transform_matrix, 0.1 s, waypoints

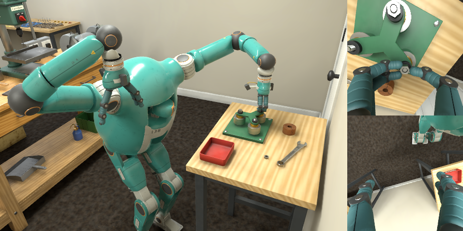R 280 -299 1161, 0 0 -100, 0 100 0, 126, tips 0 -75 146, 12 74 147, -12 74 147. L 444 358 934, -1 0 -100, -58 82 1, 13, tips 0 17 130, 12 -13 131, -12 -14 131. Base. Camera 957 -749 1591, -61 62 -50, 73 68 -5
right matrix: -1.000 0.000 0.002 0.280 0.000 1.000 0.002 -0.299 -0.002 0.002 -1.000 1.161; gripper: 0.126; thumb: 0.000 -0.075 0.146; index: 0.012 0.074 0.147; middle: -0.012 0.074 0.147
left matrix: -0.817 -0.576 -0.013 0.444 -0.576 0.817 -0.001 0.358 0.012 0.007 -1.000 0.934; gripper: 0.013; thumb: 0.000 0.017 0.130; index: 0.012 -0.013 0.131; middle: -0.012 -0.014 0.131
base: 0.000 0.000 0.000

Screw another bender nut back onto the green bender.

right matrix: -1.000 0.000 0.000 0.280 0.000 1.000 0.000 -0.300 0.000 0.000 -1.000 1.161
left matrix: -0.819 -0.573 -0.014 0.445 -0.573 0.819 -0.001 0.357 0.012 0.007 -1.000 0.933; gripper: 0.012; thumb: 0.000 0.020 0.129; index: 0.012 -0.009 0.131; middle: -0.012 -0.010 0.131
base: 0.000 0.000 -0.001
